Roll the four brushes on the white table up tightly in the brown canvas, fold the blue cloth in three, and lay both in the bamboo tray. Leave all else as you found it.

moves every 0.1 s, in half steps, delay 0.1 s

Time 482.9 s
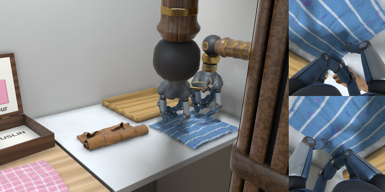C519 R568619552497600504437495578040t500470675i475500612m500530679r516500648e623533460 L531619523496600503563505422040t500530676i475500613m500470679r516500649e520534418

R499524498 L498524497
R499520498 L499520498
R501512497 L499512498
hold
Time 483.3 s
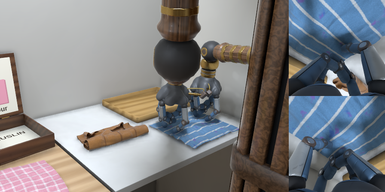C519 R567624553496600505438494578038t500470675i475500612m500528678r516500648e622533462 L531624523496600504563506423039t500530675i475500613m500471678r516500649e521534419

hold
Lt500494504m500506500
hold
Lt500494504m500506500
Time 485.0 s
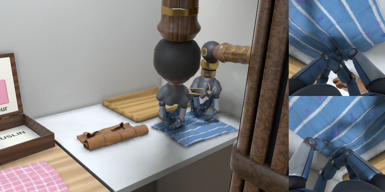C519 R567624553496600505438494578030t500476675i475500612m500526678r516500648e622533462 L531624523496600505563506423000t500507676i475500613m500489678r516500649e521534419

Rt500506503m500494500
Rt500507502m500494500
Rt500510500m500494500
Rt500509498m500494500
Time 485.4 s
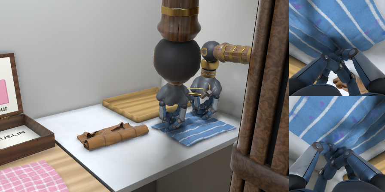C519 R567624553497600504438494578010t500488677i475500612m500518678r516500648e622533462 L531624523496600505563506423000t500507676i475500613m500489678r516500649e521534419

Rt500506498m500494499
Rm500493499
Rm500493498
Rm500492497
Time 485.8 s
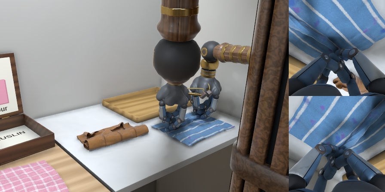C519 R567624553496600505438494578000t500493676i475500612m500513678r516500648e622533462 L531624523496600504563506423000t500507676i475500613m500490678r516500649e521534419

Rm500491497
Rm500491496
R504504495
R502494496 L501492497
R501478497 L499476498
R498460501 L498458501
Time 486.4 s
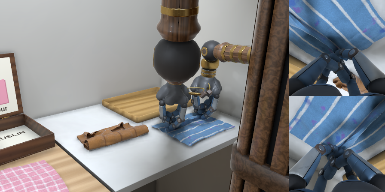C519 R567623553496600505438494578000t500492677i475500612m500512678r516500648e622533462 L531623523496600504563506422000t500507676i475500613m500490678r516500649e520534419

R498450501 L497450499
R498452501 L497454499
R497460499 L497462499
R497478499 L498478501
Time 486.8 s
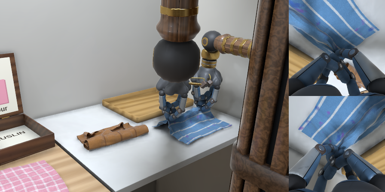C519 R567613553496600505438494578000t500492677i475500612m500512678r516500648e623533461 L530613524496600504563506423000t500507676i475500613m500490678r516500649e520534418

hold
hold
hold
hold
R495480503501498502500 L495480503503500501500
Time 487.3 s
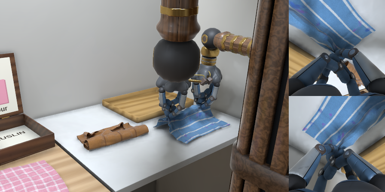C519 R567611554497600504438494578000t500492677i475500612m500512678r516500648e622533461 L530611524496600504563505423000t500507676i475500613m500490678r516500649e520534418

R488460512505498504500 L488460512505500504500
R482438520509500507500 L482440520509500507500
R476422526510500508500 L477424525510500508500
R473414530512500509500 L473414530511500510500
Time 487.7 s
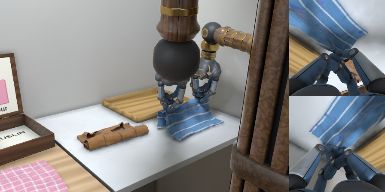C519 R564603556494599508437490577000t500492677i475500612m500512678r516500648e622533462 L528603527494600508563510423000t500507676i475500613m500490678r516500649e520534418

R471414533512500509500 L471414533512500509500
R466424541512500509500 L466424541512500509500
R459436552511500510500 L460436551511500510500e516494535
R453456562510500508500 L455456561511500510500
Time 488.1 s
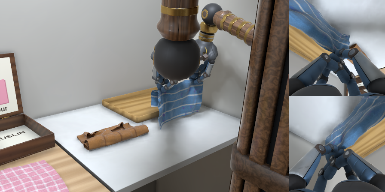C519 R557585565487598517438479576000t500492677i475500612m500512678r516500648e620534465 L521585535487598516562521424000t500507676i475500613m500490678r516500648e521534421

R451474570511500507500 L454474568511498510500
R451488570511498507500 L449488571510498508500
R451496570510498508500 L449496571511498507500
R449498571510498508500 L450500569511498507500
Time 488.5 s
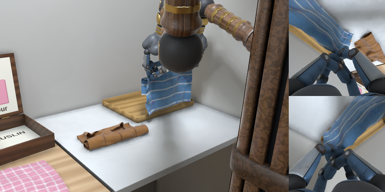C519 R547579580481595523439470574000t500492677i475500612m500512678r516500648e613535477 L510579550481596523561530426000t500507676i475500613m500490678r516500648e524531432

R451500570510498506500 L450500569511500507500
R452502568510500506500 L453502569511500507500
R452506565511500507500 L454508564510498506500
R460516554 L460520551507498505500
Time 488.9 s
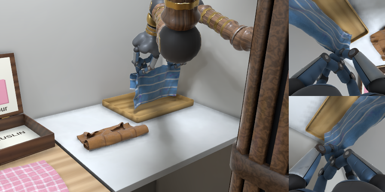C519 R535579596476593529440463571000t500492677i475500612m500512678r516500648e605535489 L499579566476593529559538429000t500507676i475500613m500490678r516500648e524528443

R468528540 L469532539
R472536528504500502500 L473536530
R476538523 L476538526503500501500
R476538523 L476538523
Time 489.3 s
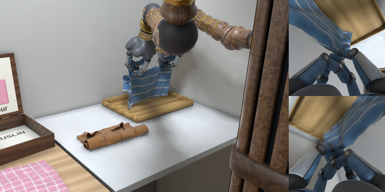C519 R527585607474591532441459570000t500492677i475500612m500512678r516500648e601534496 L492585577474591531559541430000t500507676i475500613m500490678r516500648e523525451

R476536526 L477538525503502501500
R477538525 L476538526
R477536525 L476538526503500501500
R477536525 L477536525
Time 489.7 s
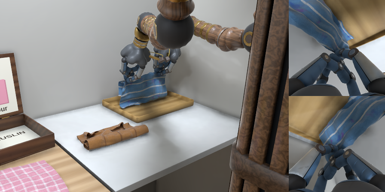C519 R522594613474591532441458569000t500492677i475500612m500512678r516500648e597532502 L486594583473591532559542430000t500507676i475500613m500490678r516500648e522521457

R477536525 L478536522
R481538518 L482538517
R486538513 L486538513
R497536499 L499538498499500498500
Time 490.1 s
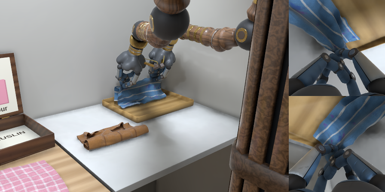C519 R517603619474591532441458569000t500492677i475500612m500512678r516500648e592530508 L481603589473591532559542431000t500507676i475500613m500490678r516500648e519517465

R509534488499500498500 L508534486
R520528474496500498500 L517526474498500497500
R524516470496500498500 L523518468495500496500
R523514468495500496500 L523516468494500494500
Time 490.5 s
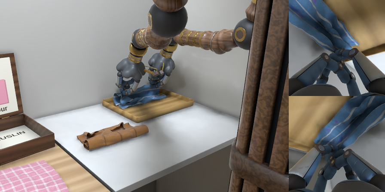C519 R518611617475592531441460570000t500492677i475500612m500512678r516500648e592530508 L483610587474592531559540430000t500507676i475500613m500490678r516500648e519516466

R519516473493500492500 L522516473494500494500
R517522478491500493500 L516520477491500493500
R515522482491500493500 L514522480490500492500
R515520482491500493500 L513518483491500493500
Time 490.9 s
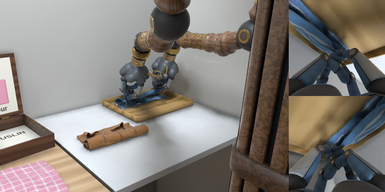C519 R523615612478594527439466572000t500492677i475500612m500512678r516500648e594531506 L488615581478594526561534429000t500507676i475500613m500490678r516500648e519518464

R510516482491500493500 L513516483491500493500
R506508487 L507508489
R501500495
hold
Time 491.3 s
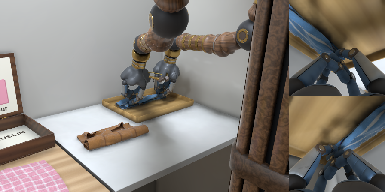C519 R526619609482596522438472573000t500492677i475500612m500512678r516500648e594531507 L490619578482596521563528427000t500507676i475500613m500490678r516500648e519516466

hold
Lt500511503m500494501
hold
Lt500511503m500494501
Lt500511502m500494501
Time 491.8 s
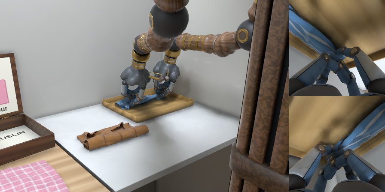C519 R526619609482596521438472573000t500492677i475500612m500512678r516500648e594531507 L490619578482596521563527427008t500515678i475500613m500487678r516500648e519516466

Lt500511501m500494500
Lt500511501m500494500
Lt500511501m500494500
Lt500511500m500494500
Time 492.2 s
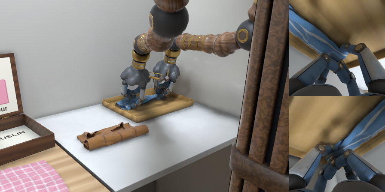C519 R526619609482596521438472573000t500492677i475500612m500512678r516500648e594531507 L490619578482596521563527427028t500528680i475500613m500480678r516500648e519516466

Lt500511500m500494500
Lt500511500m500494500
Lt500511499m500494499
Lt500507498m500494499
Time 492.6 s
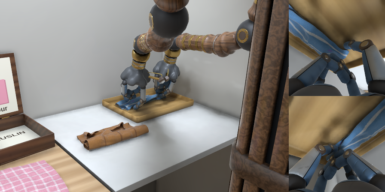C519 R526619609482596521438472573000t500492677i475500612m500512678r516500648e594531507 L490619578482596521562527427050t500543680i475500613m500473678r516500648e519516466

Rt500489503m500506501 Lt500502498m500493500
Lt500497497m500491501
Rt500489503m500506501 Lt500495497m500490501
Rt500489502m500506501 Lt500497498m500490501
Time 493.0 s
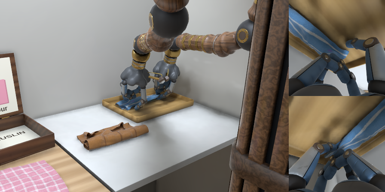C519 R526619609482596521438472573011t500484679i475500612m500515678r516500648e594531507 L490619578482596521562527427063t500548678i475500613m500465678r516500648e519516466

Rt500489501m500506500
Rt500489501m500506500
Rt500489501m500506500 Lt500501501
Rt500489500m500506500 Lt500502501
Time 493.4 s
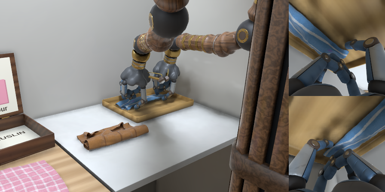C519 R526619609482596521438472573031t500470681i475500612m500521679r516500648e594531507 L490619578482596521562527427069t500544676i475500613m500455679r516500648e519516466

Rt500489500m500506500 Lt500503502
Rt500489500m500506500 Lt500504502
Rt500489499m500506499
Rt500489498m500506499 Lt500502501
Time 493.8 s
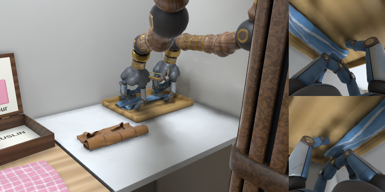C519 R526619609482596521438472573052t500456681i475500612m500528678r516500648e594531507 L490619578482596521562527427073t500548678i475500613m500455679r516500648e519516466

Rt500489498m500507499
Rt500489498m500509501
R501498497t500493498m500510502
R501486495t500498498m500508501 L501484495
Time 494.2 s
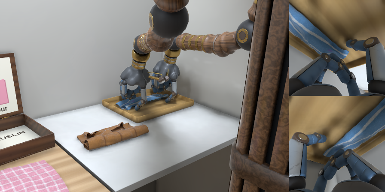C519 R526619609482596521438472573073t500444678i475500612m500536678r516500648e593531507 L490619578482596521562527427075t500550679i475500613m500455679r516500648e519516466

R503470494t500500499 L505466493e512506488
R506452490t500500499 L506452487
R505442485 L504442484
R502442471 L500442468
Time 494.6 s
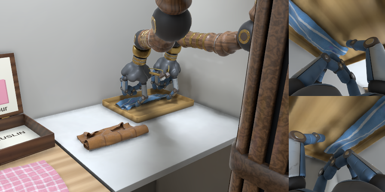C519 R526613608482596522438472573083t500442676i475500612m500544679r516500648e595531505 L491613577483596521562528427075t500550679i475500613m500455679r516500648e521519462

R495448452 L491448449
R485464430496500498500 L480468426496502498500
R476484412494500494500 L470488409493502495500
R474498404493500492500 L465502400491502493500
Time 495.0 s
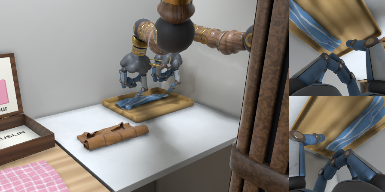C519 R526602598482596521438473574084t500441676i475500612m500544679r516500648e598533498 L490602567483596521562527426075t500550679i475500613m500455679r516500648e521525450

R475502401491502493500 L464504398493502495500
R472502401493502495500 L465504397493500495500
R473502402494502497500 L465504397493500495500
R475504401493500495500 L465504397493502495500
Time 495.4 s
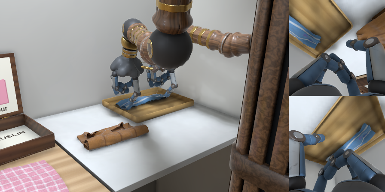C519 R520602577487598516438479576084t500441676i475500612m500544679r516500648e601534490 L482602546487598516562521424075t500550679i475500613m500455679r516500648e518531433

R473502402493500495500 L466504399494502497500
R474504400493502495500 L466504399494500497500
R473502402494502497500 L466504399493500495500
R475502401494500497500 L465504400493502495500
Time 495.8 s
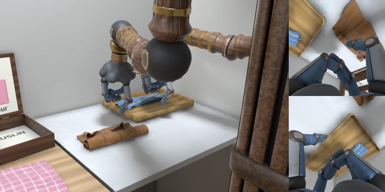C519 R515603556491599512438485577084t500441676i475500612m500544679r516500648e604535484 L475603524490599512562516423075t500550679i475500613m500455679r516500648e515534416

R475502401493500495500 L466504402493502495500
R474502404493502495500 L467504401493500495500
R474502404494502497500 L468504403493500495500
R477502405494500497500 L469504404494502497500e489496437
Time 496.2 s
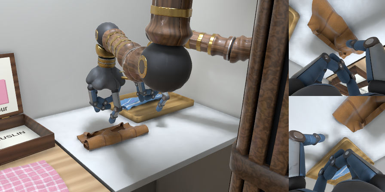C519 R509604534494600508439490578084t500441676i475500612m500544679r516500648e606535481 L468604502494600508561510422075t500550679i475500613m500455679r516500648e513535401

R478502411494500497500 L471502411495502496500
R482502429495500496500 L478502427495500496500
R488502452496500498500 L483502447496500498500
R495500475 L494500474
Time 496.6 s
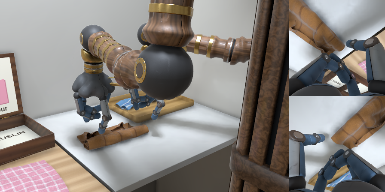C519 R504605515497600504439495579084t500441676i475500612m500544679r516500648e605535480 L462605483497600504561505421075t500550679i475500613m500455679r516500648e512534387

L499498491
hold
hold
hold
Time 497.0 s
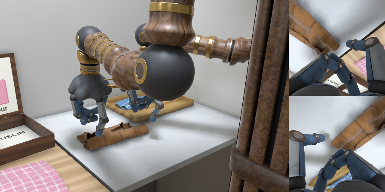C519 R503605512498600503439496579084t500441676i475500612m500544679r516500648e605535480 L461605479498600503561504421075t500550679i475500613m500455679r516500648e512533385

hold
hold
L505500501
hold
L503498501
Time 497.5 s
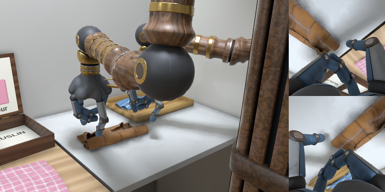C519 R503605512498600503439496579084t500441676i475500612m500544679r516500648e605535480 L461605479498600503561504421075t500550679i475500613m500455679r516500648e512534385

R504498500
hold
R501506502 L501504502
R500522507500502500500 L500520507
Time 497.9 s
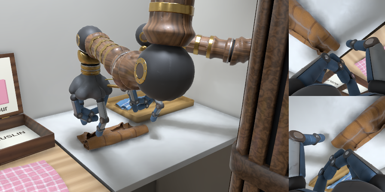C519 R504605512498600503439496579084t500441676i475500612m500544679r516500648e605535480 L461605480498600503561504421075t500550679i475500613m500455679r516500648e512534385

R500536512500504500500 L496534514498502501500
R499544514 L495544519500504500500
R500546512498502501500 L497546518500504500500
R501542506 L500542507
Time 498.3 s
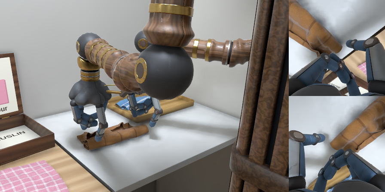C519 R503612514498600503440496580084t500441676i475500612m500544679r516500648e604535481 L460612482498600503559503420075t500550679i475500613m500455679r516500648e512534390

R503536501 L501534502
R503530498 L502530499
R503524498 L502524499
R502512499 L503512498
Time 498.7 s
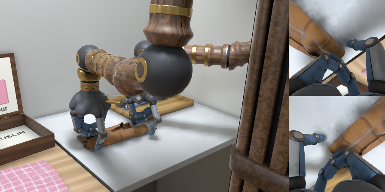C519 R503620515498600502441497580084t500441676i475500612m500544679r516500648e603535482 L460620484498600502559503419075t500550679i475500613m500455679r516500648e512534392

hold
L502498499
hold
Lt500492503m500506501
Lt500493503
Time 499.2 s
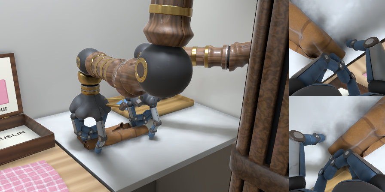C519 R503622515498600502441497580084t500441676i475500612m500544679r516500648e603535482 L460622484498600503559503419075t500550679i475500613m500455679r516500648e512534392

Lt500492503m500506501
Lt500492502m500506501
Lt500492502m500506501
Lt500492502m500506501
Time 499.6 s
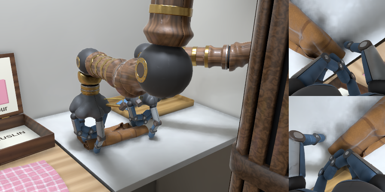C519 R503622515498600502441497580084t500441676i475500612m500544679r516500648e603535482 L460622483498600503559503419059t500540683i475500613m500462680r516500648e512534392

Lt500492502m500506501
Lt500494502m500506500
Lt500491500m500506500
Lt500479492m500506500
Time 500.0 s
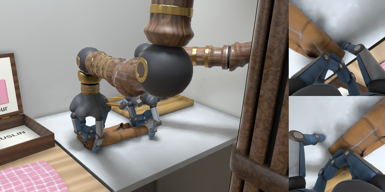C519 R503622515498600502441497580084t500441676i475500612m500544679r516500648e603535482 L460621483498600502559503419044t500533686i475500613m500469681r516500648e512534393

Lt500477491m500506500
Lt500478490m500507500
Lt500487493m500508499
Lt500495496m500510497
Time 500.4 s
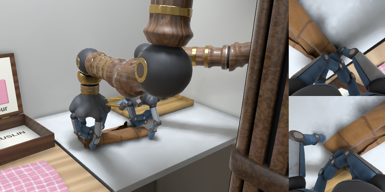C519 R503622515498600502441497580084t500441676i475500612m500544679r516500648e603535482 L460622484498600502559503419014t500509678i475500613m500475682r516500648e512535392

Rt500509503m500494501 Lt500499498m500511496
Rt500506505 Lm500511496
Rt500507504m500494501 Lm500511495
Rt500508503m500494501 Lm500511495
